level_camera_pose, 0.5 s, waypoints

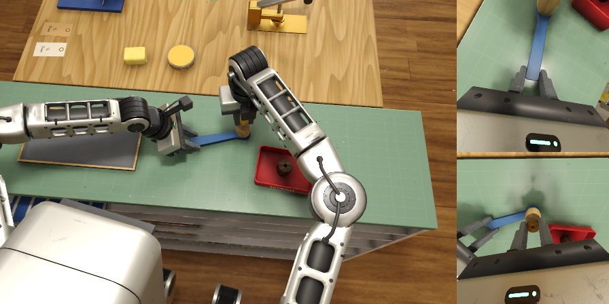R 38 757 410, 0 100 0, 99 0 14, 23. L -88 826 384, 51 85 10, 20 0 -98, 27. Base. Camera 843, 0 92 39, 100 0 0
R509689353500600500599500514023 L478706346551585510520500402027 B500500500

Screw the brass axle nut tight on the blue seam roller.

R510692352500600500599500514000 L478706346551585511520500402000
